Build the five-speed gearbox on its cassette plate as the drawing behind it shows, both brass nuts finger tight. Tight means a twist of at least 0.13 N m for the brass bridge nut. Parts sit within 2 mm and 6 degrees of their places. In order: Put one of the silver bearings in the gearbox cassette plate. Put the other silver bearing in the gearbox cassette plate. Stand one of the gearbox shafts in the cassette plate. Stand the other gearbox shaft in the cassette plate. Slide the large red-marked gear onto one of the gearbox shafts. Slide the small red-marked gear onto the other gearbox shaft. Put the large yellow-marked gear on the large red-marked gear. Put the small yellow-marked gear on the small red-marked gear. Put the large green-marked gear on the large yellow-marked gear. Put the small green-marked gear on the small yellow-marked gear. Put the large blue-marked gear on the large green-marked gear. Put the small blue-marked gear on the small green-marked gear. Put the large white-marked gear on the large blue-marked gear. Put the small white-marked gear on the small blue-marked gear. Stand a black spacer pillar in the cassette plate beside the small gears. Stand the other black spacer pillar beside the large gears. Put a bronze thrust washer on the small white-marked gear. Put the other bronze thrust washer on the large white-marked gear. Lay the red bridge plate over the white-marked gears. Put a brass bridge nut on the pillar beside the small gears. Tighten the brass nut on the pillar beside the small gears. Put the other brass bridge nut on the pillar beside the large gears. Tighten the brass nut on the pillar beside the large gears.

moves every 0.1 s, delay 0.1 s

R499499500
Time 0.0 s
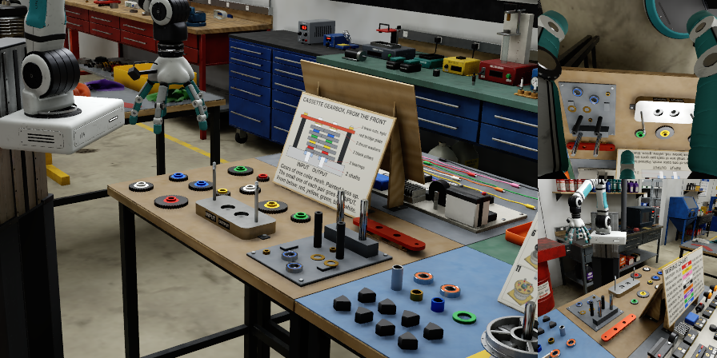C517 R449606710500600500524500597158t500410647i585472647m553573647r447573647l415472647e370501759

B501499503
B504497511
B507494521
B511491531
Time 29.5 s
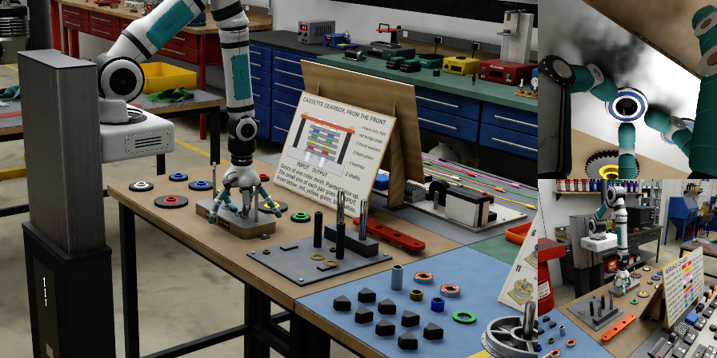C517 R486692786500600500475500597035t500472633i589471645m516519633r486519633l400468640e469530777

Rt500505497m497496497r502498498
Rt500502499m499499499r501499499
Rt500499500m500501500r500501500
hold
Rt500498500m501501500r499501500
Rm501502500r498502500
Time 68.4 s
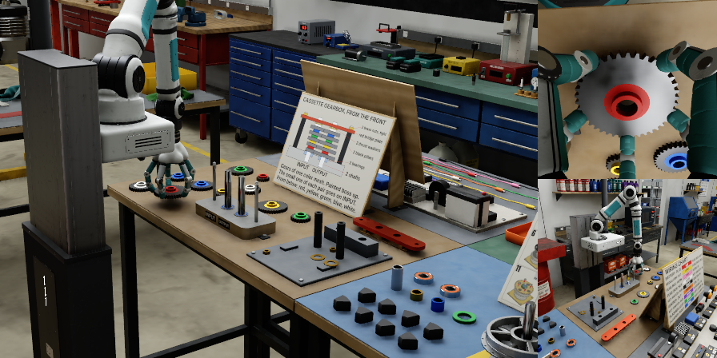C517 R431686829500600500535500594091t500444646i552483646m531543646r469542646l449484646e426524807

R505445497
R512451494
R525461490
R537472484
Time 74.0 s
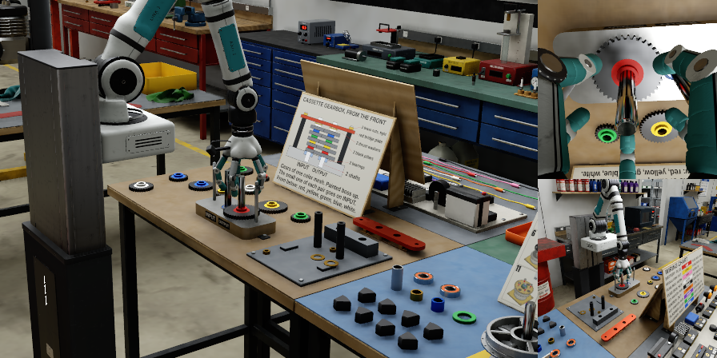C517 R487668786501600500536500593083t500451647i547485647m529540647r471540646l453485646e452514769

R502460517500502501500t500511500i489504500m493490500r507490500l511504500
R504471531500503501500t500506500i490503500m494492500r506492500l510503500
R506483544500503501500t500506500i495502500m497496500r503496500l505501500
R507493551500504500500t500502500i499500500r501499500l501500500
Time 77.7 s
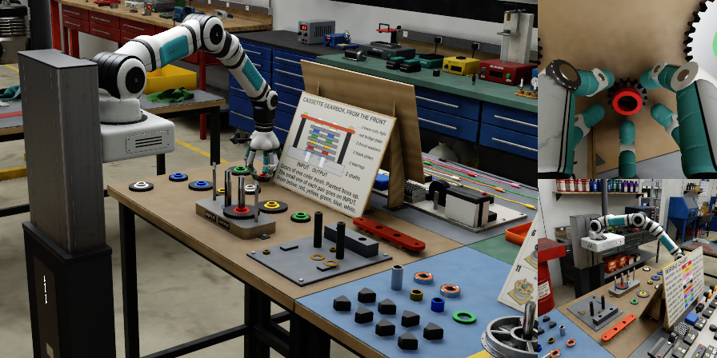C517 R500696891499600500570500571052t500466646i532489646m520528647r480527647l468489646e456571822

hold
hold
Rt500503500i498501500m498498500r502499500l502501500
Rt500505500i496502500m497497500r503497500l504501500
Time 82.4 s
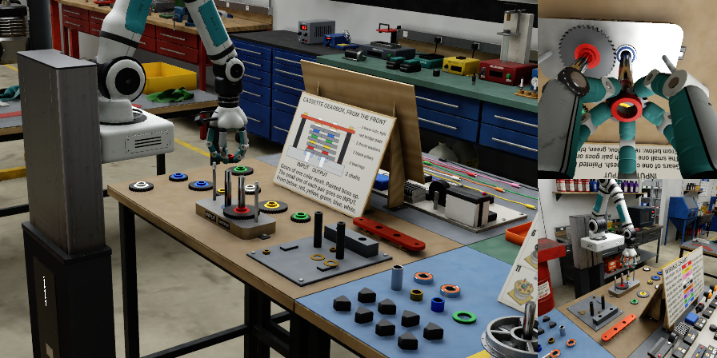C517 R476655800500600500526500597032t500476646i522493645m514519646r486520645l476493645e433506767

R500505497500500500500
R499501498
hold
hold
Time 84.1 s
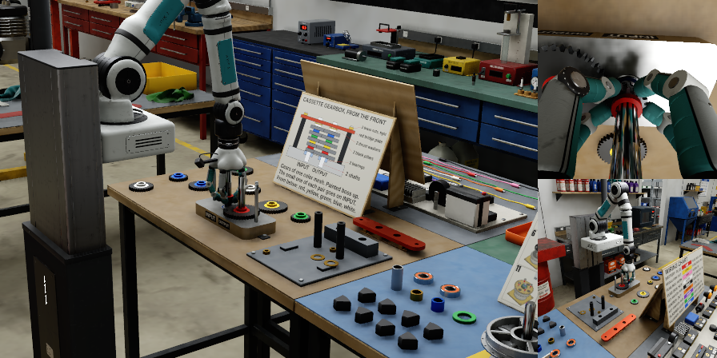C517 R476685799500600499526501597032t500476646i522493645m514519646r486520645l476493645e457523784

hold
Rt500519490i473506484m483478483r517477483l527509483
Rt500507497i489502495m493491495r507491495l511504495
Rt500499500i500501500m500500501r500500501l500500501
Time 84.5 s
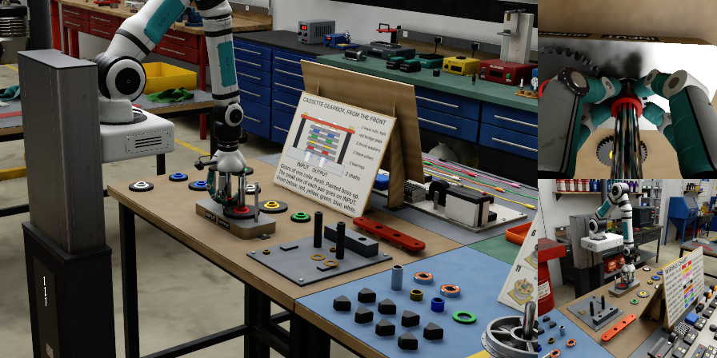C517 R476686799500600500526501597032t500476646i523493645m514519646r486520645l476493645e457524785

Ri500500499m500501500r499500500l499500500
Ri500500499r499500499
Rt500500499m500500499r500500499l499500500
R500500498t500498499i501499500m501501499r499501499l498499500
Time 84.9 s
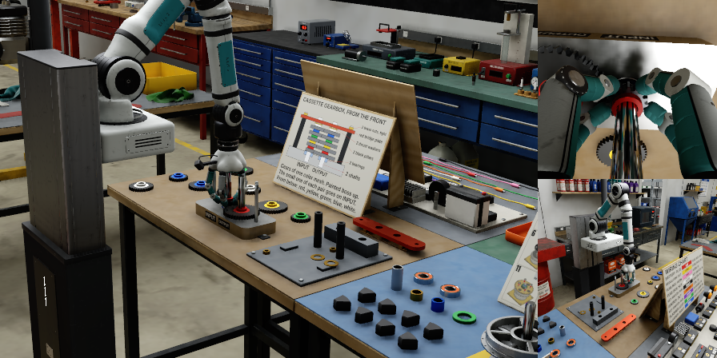C517 R476686799500600500526501597037t500474646i525493646m515521647r484521646l475492646e457524785

Rt500497500i502499500m501502499r499502500l497499500
Rl496498500
Rt500499500r499501500
hold
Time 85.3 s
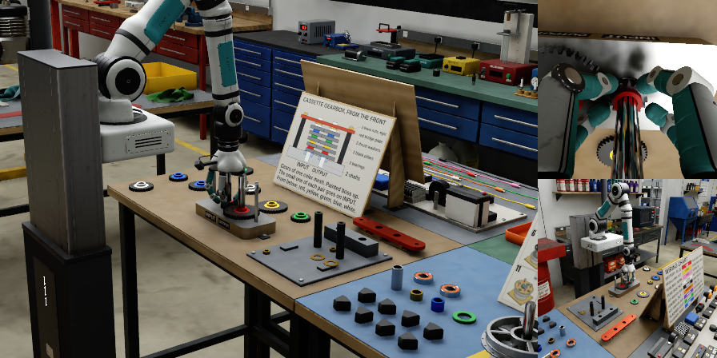C517 R476686799500600500526500597041t500471646i526492646m516523645r484523646l474492645e457524785

Rl498499501
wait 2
R500490499t500496500i504498500m503504500r498503500l494498501
R500478499t500492501i508497501m505507501r495507501l488496502
R499465499t500489501i511496501m507509501r493509501l489496501
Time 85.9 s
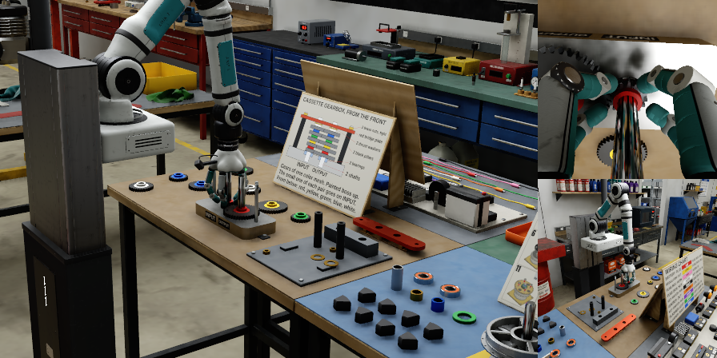C517 R476684799500600500526500597043t500470645i528491646m517524645r483524646l470490646e456523784

R499457499t500488501i512496501m508510501r493510501l490497501
R500453499t500488500i512496500m508510500r493510500l491497500
R502454500t500488500i512496500m508510500r493510500l490497500
R509464504t500489500i512496500m507510500r493510500l489496500
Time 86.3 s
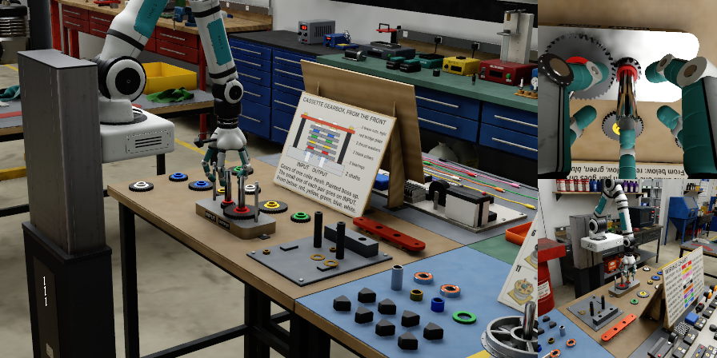C517 R476667799500600500526500597071t500456647i541487647m525535647r475535647l458486647e443511774

R517478510500501500500t500489500i512496500m507510500r493510500l489496500
R526495517500502500500t500491500i509497500m506508500r494508500l491497500
R534508523500503500500
R537518525500504501500
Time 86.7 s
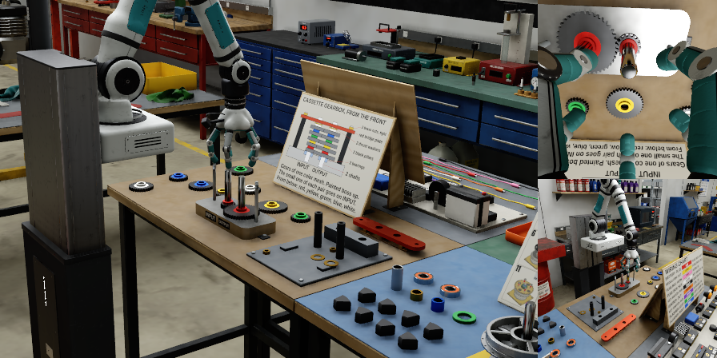C517 R483656804500600500527500596099t500442647i554482647m534547647r467546647l445482647e439508771

R537524525500504500500
R535528523500503499500
R532531521501503499500
R526535517
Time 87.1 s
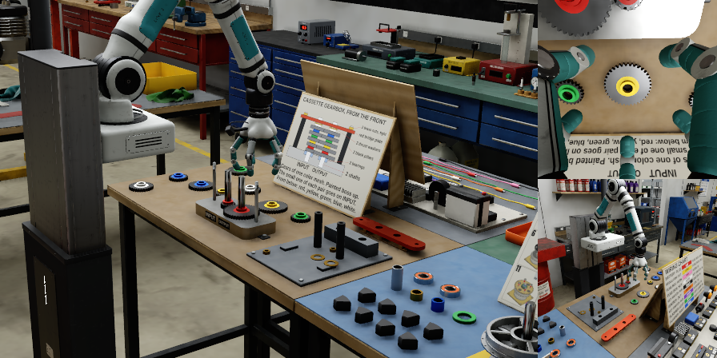C517 R499667815499600499533501595104t500440647i557482647m536549646r465548647l443481647e453519781

R519536512501501499500
R510528506500501499500
R503517501
R500509499
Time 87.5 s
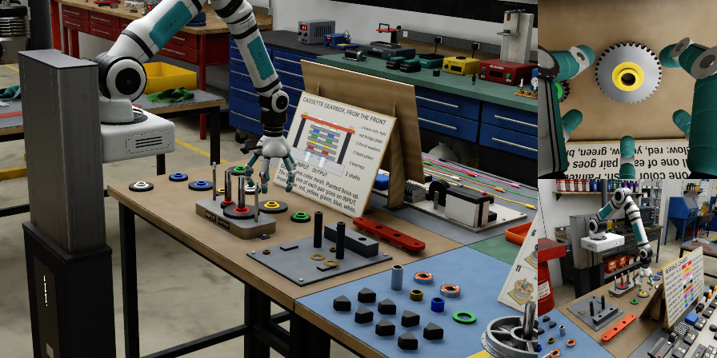C517 R508681821500600499535501594104t500440647i557482647m536549646r465548647l443481647e464532789

R500505499501500500500
hold
hold
hold
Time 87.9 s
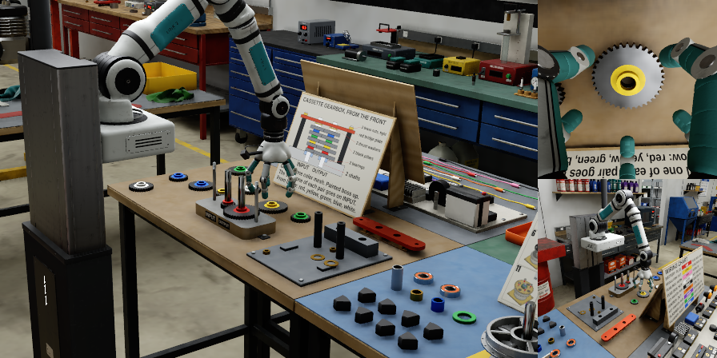C517 R508684821500600500535500594104t500440647i557482647m536549646r465548647l443481647e466534790

R499507499
R499516499
R499523499
R499524499
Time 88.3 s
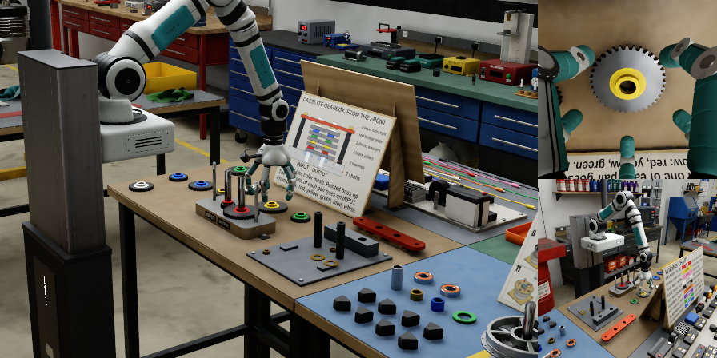C517 R508688821500600500535500594104t500440647i557482647m536549646r465548647l443481647e467537791

R500520499
R500514498
R499507498
hold
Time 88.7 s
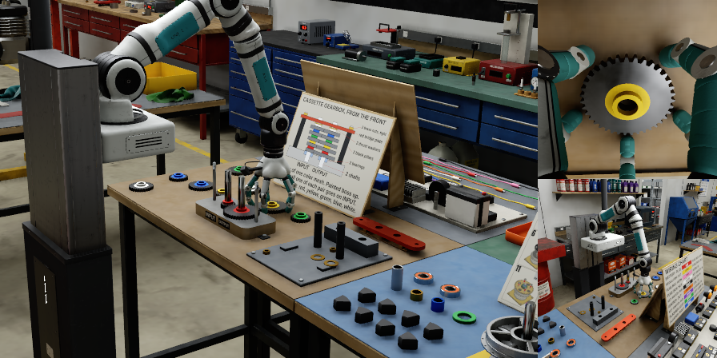C517 R508697821500600500535500594104t500440647i557481647m536549646r465548646l443481647e471543794

Ri501500500
hold
Rt500502500i499501500m499499500r501499500l501501500
Rt500505500i495502500m497496500r503496500l505502500
Rt500505500
Rt500505500m497496500r503496500
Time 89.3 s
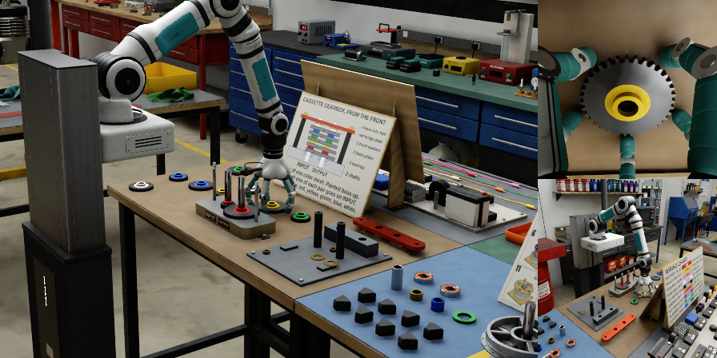C517 R508697821500600500535500594100t500443647i556482646m535547646r466547646l444481647e471543794

Rt500505500i495502500m497496500r503496500l505502500
Rt500505500m497496500r503496500
Rt500505500i495501500m497496500r503496500l505502500
Rt500499500i495501500m497496500r503496500l505502500
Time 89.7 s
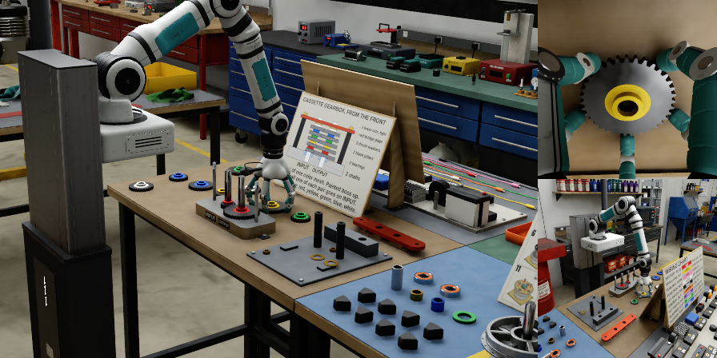C517 R508697821500600500535500594092t500447647i553483646m532544646r468544646l446482646e471543794

Rt500499500i495501500m497496500r503496500
Rm499500500r503496500l505502500
Ri500501500r503496500l505502500
Rm500501500r500500501
Rl505502500
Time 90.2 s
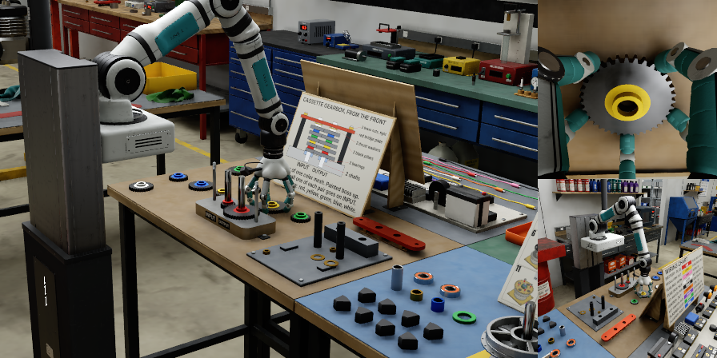C517 R508697821500600500535500594089t500447647i551483646m531543646r470542647l451484646e471543794

hold
Rt500511498i486505498m491488498r508488497l513504498
Rt500521495i471509493m482476493r517476492l527509492
Rt500529491i461513485m476467485r524466484l538512484
Ri462512486
Rm478468486r523468485l537512485
hold
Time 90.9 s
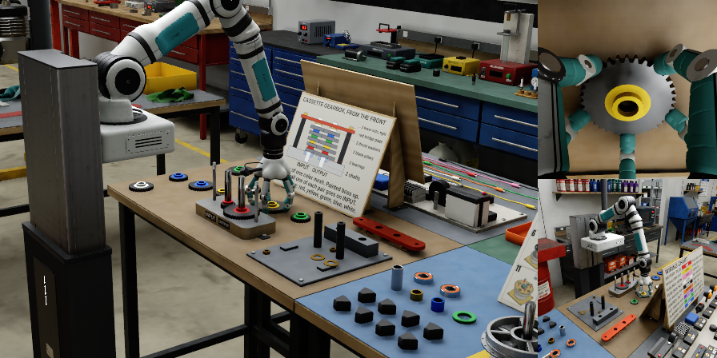C517 R508697822500600500535500594084t500449646i549484646m529541646r471540646l453485646e471543794

hold
R499492498
R499480498
R500463498
R498450496
R493447488
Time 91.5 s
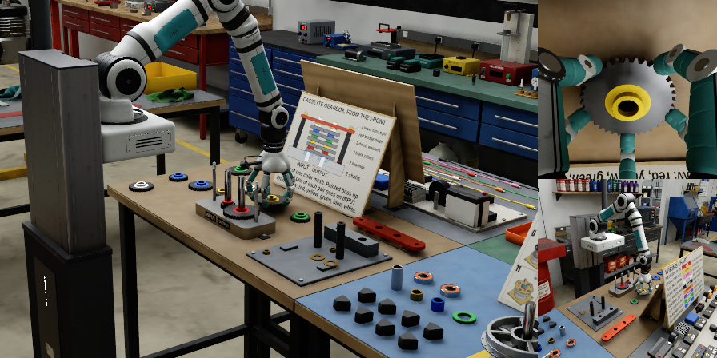C517 R508690821500600500535500594084t500449646i549484646m529541646r471540646l453485646e467537791

R488450479
R484456471
R481461466
R478465462
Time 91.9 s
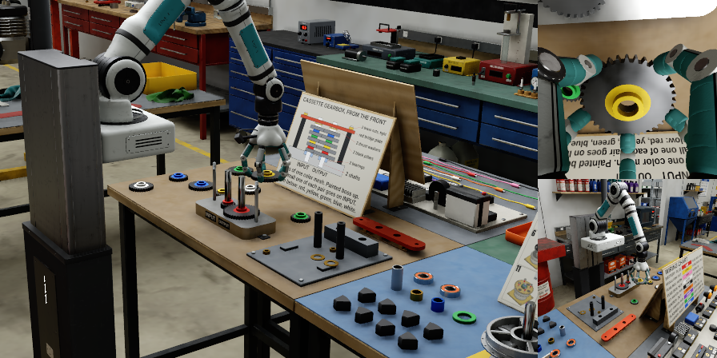C517 R503669813500600500535500594084t500449646i549484646m529541646r471540646l453485646e456521781

R477467460
R477470460
R478476461
R481489467
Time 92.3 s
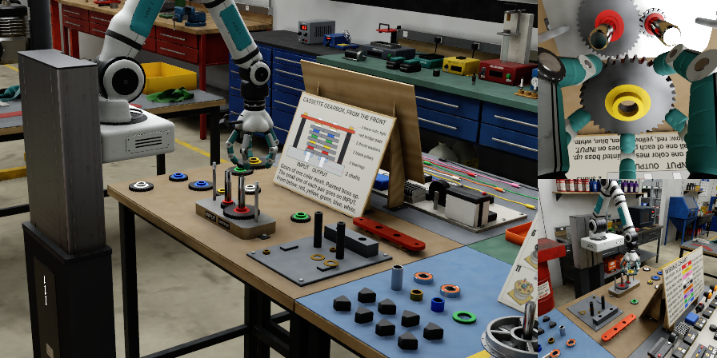C517 R493655797500600500535500594084t500449646i549484646m529541646r472540646l453485646e442509767

R485502474
R492510485
R496512493
R498509497
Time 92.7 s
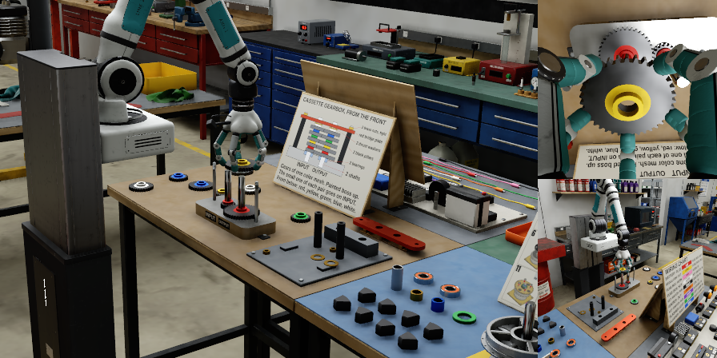C517 R487655786500600500535500594084t500449646i549484646m529541646r472540646l453485646e437506762

R499504498
hold
hold
R499498499
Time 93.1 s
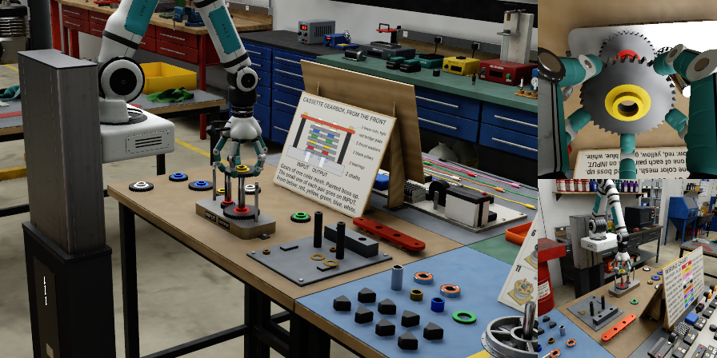C517 R487658785500600500535500594084t500449646i549484646m529541646r472540646l453485646e440507763

hold
R500498499
hold
R500501499
R500506499r521468485
R500509499
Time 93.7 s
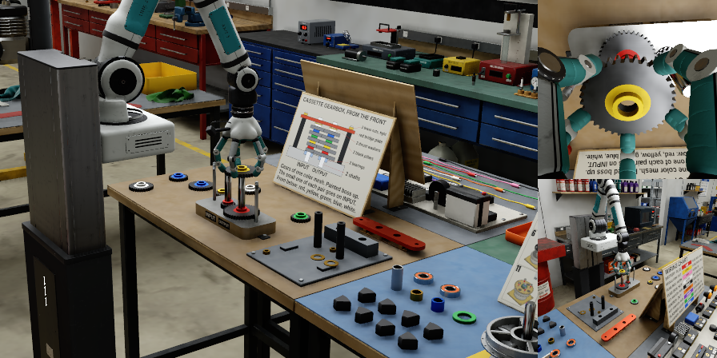C517 R487658785500600500535500594084t500449646i549484646m529541646r472540646l453485646e441507763

R500510499
R500515499
R499524499
R499531499
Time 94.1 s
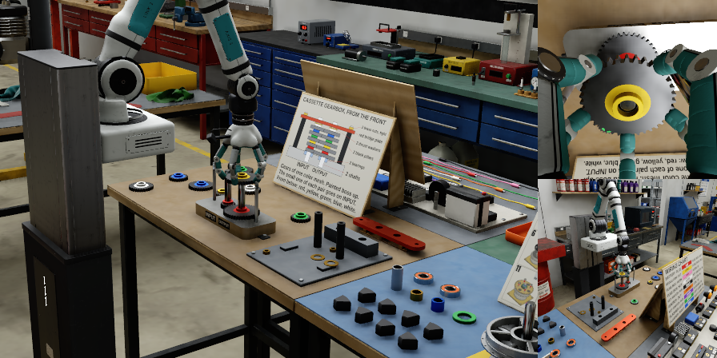C517 R487664785500600500535500594084t500449646i549484646m529541646r471540646l453485646e446510766

R500535499
R500532499
R499523499
R499512499
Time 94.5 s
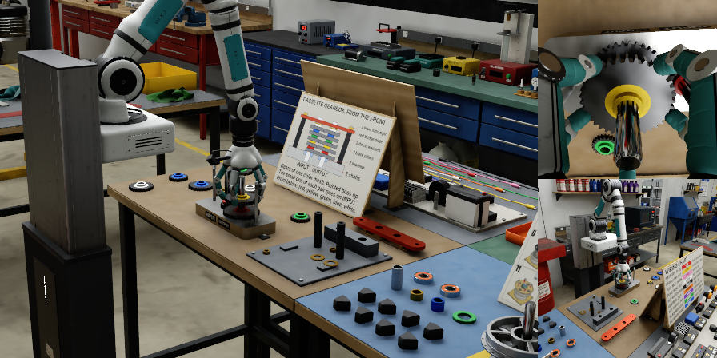C517 R487680785499600500535501594084t500449646i549484646m529541646r471540646l453485646e460520772

hold
R499499499
hold
hold
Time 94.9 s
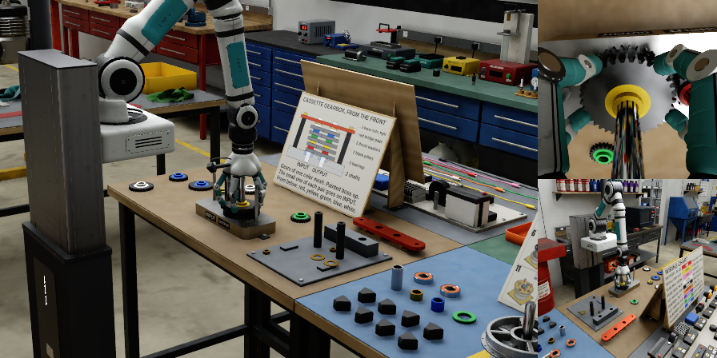C517 R487684785500600500535500594084t500449646i549484646m529541646r471540646l453485646e462523774

R500500499t500514497i480506495m488483495r511483495l520506495
Rt500501500i499500500m500500501r500500501l501500500
Rt500499500i501500500m500501500r500501500l499500500
hold
Rt500500499m500500499r500500499
Rt500499500i501500500l499500500
Rt500496500i504499500m503503500r497504500l496499500
Rt500495500i505498500m503504500r495506500l494498500
Rt500497500i503499500r496505500
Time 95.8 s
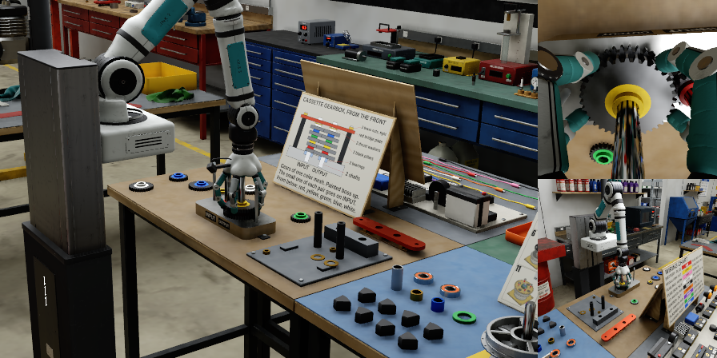C517 R487684785500600500535500594091t500445646i552483646m531543646r470542646l450484646e463523774

Ri501500500r498502500
Rm500500501
R499499499i499500501l500500501
hold
Ri499500500
hold
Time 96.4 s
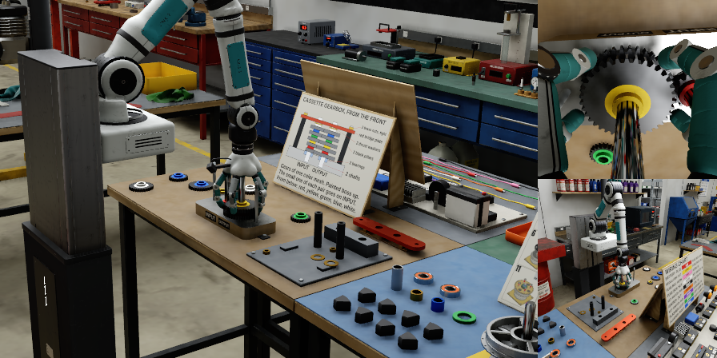C517 R487684785500600500535500594099t500442646i555482647m533546647r466547646l445482647e463523774

R500493499t500504501i497501500m498497500r502497501l503501500
R500483499t500507501i494502500m496494500r504494501l506502500
R499470498t500510500i491503500m494492499r506492500l509503499
R499458499t500510500i490503500m494491500r507491500l511503500
